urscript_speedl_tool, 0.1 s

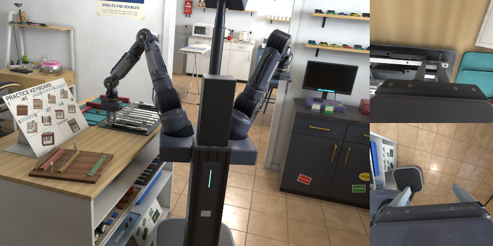R 564 436 1766, 0 100 0, 100 0 6, 110. L -369 656 1685, 0 100 -1, -96 0 27, 27. Base. Camera 1544, 3 35 93, 100 -8 0

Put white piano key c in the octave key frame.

speedl(in_tool([0.003, -0.002, 0.000, 0.00, 0.00, 0.00]), a=5) # right
rq_move(0) # right
speedl(in_tool([0.002, 0.004, -0.082, 0.00, 0.00, 0.00]), a=5) # left
rq_move(255) # left
set_base([0.000, 0.000, 0.00])
